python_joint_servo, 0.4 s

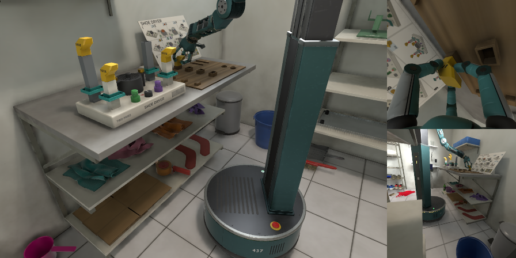R joints 48 17 54 -64 -22 -74, 430 -412 862, 48 -30 -83, 11 95 -28, 30, tips 0 -28 153, 12 7 148, -25 14 153. Torso joints 831. Base. Camera 208 946 1199, 10 -86 -50, -99 -10 -2
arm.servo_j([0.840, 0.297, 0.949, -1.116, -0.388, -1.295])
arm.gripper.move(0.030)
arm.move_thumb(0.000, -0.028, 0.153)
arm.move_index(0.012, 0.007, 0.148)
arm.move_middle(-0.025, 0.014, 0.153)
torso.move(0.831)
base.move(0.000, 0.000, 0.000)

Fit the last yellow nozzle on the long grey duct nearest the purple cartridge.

arm.servo_j([0.839, 0.248, 1.152, -0.840, -0.476, -1.599])
arm.gripper.move(0.015)
arm.move_thumb(0.000, -0.015, 0.148)
arm.move_index(0.010, 0.006, 0.146)
arm.move_middle(-0.009, 0.005, 0.146)
